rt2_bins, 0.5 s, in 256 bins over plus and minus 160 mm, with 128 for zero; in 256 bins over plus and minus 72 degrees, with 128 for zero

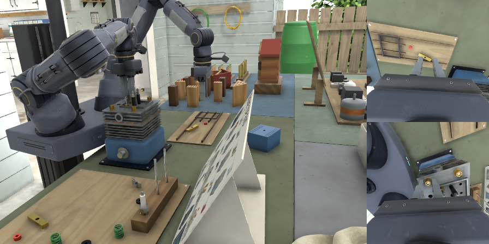R 257 14 204, 0 -1 -100, 100 -8 0, 20. L 446 243 154, 0 0 -100, 22 -98 0, 26. Base. Camera 926 -806 462, -45 82 -34, 88 47 -5

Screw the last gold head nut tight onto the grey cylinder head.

0 128 128 128 128 128 126 254 128 128 128 128 128 128 195 128 128 128
